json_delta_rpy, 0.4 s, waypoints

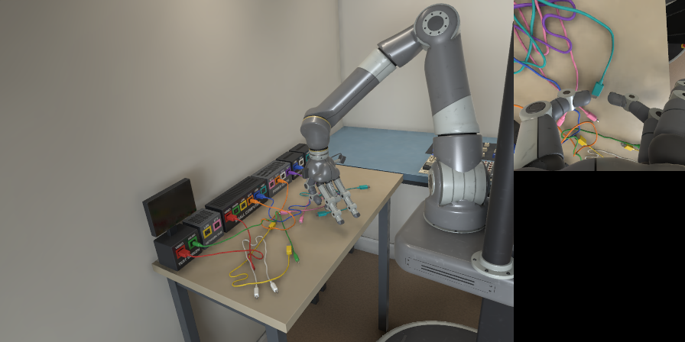R 444 25 35, -1 0 -100, -93 37 1, 26, tips 0 -26 158, 30 125 157, 0 24 160, -30 125 157. Base. Camera -143 940 653, 63 -67 -40, -76 -64 -13

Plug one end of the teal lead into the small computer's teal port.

{"arm": {"position": {"x": -1.1, "y": -0.7, "z": -8.0}, "rotation": {"roll": 0.0, "pitch": 0.0, "yaw": -3.0}, "thumb": {"thumb_x": 0.0, "thumb_y": 0.4, "thumb_z": -0.5}, "index": {"index_x": 0.0, "index_y": -0.6, "index_z": 0.0}, "middle": {"middle_x": 0.0, "middle_y": 0.6, "middle_z": -0.1}, "ring": {"ring_x": 0.0, "ring_y": 0.5, "ring_z": -0.4}}, "base": {"forward": 0.2, "left": 0.0, "turn_left": 0.0}}
